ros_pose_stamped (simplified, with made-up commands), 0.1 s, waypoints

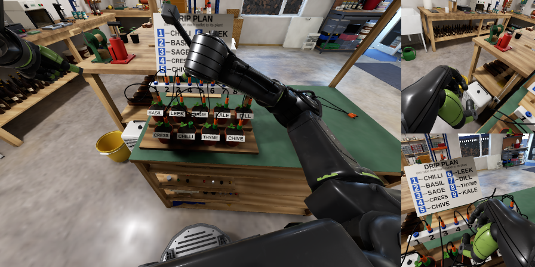R 552 -76 294, 62 38 -69, 64 -75 17, 11, tips 18 28 106, 18 65 108, 7 43 74, -10 40 66, -21 40 60. L 563 256 324, 57 -41 -72, -58 -82 1, 11, tips 17 -29 106, 18 -66 108, 6 -44 74, -10 -40 66, -21 -40 59. Base. Camera 100 -14 492, 65 -14 -74, -21 -98 0
right_pose: {position: {x: 0.5521, y: -0.0759, z: 0.2938}, orientation: {x: -0.851, y: -0.347, z: -0.390, w: 0.061}}
right_gripper: {position: 0.0113}
right_thumb: {thumb_x: 0.0176, thumb_y: 0.0281, thumb_z: 0.1064}
right_index: {index_x: 0.0176, index_y: 0.0654, index_z: 0.1079}
right_middle: {middle_x: 0.0065, middle_y: 0.0434, middle_z: 0.0739}
right_ring: {ring_x: -0.0097, ring_y: 0.0398, ring_z: 0.0659}
right_little: {little_x: -0.0211, little_y: 0.0395, little_z: 0.0599}
left_pose: {position: {x: 0.5633, y: 0.2560, z: 0.3243}, orientation: {x: 0.883, y: -0.278, z: 0.359, w: 0.118}}
left_gripper: {position: 0.0109}
left_thumb: {thumb_x: 0.0175, thumb_y: -0.0288, thumb_z: 0.1064}
left_index: {index_x: 0.0178, index_y: -0.0656, index_z: 0.1078}
left_middle: {middle_x: 0.0061, middle_y: -0.0438, middle_z: 0.0738}
left_ring: {ring_x: -0.0096, ring_y: -0.0402, ring_z: 0.0656}
left_little: {little_x: -0.0210, little_y: -0.0395, little_z: 0.0593}
base: {forward: 0.0000, left: 0.0000, turn_left: 0.000}

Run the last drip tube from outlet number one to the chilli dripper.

right_pose: {position: {x: 0.5584, y: -0.1741, z: 0.3114}, orientation: {x: -0.861, y: -0.328, z: -0.380, w: 0.078}}
right_gripper: {position: 0.0117}
right_index: {index_x: 0.0177, index_y: 0.0660, index_z: 0.1081}
right_middle: {middle_x: 0.0065, middle_y: 0.0435, middle_z: 0.0740}
right_little: {little_x: -0.0208, little_y: 0.0396, little_z: 0.0599}
left_pose: {position: {x: 0.5634, y: 0.2559, z: 0.3244}, orientation: {x: 0.883, y: -0.278, z: 0.359, w: 0.117}}
left_gripper: {position: 0.0113}
left_thumb: {thumb_x: 0.0179, thumb_y: -0.0282, thumb_z: 0.1071}
left_index: {index_x: 0.0178, index_y: -0.0654, index_z: 0.1078}
left_middle: {middle_x: 0.0061, middle_y: -0.0440, middle_z: 0.0737}
left_ring: {ring_x: -0.0096, ring_y: -0.0402, ring_z: 0.0657}
left_little: {little_x: -0.0208, little_y: -0.0395, little_z: 0.0594}
base: {forward: -0.0001, left: 0.0001, turn_left: 0.001}
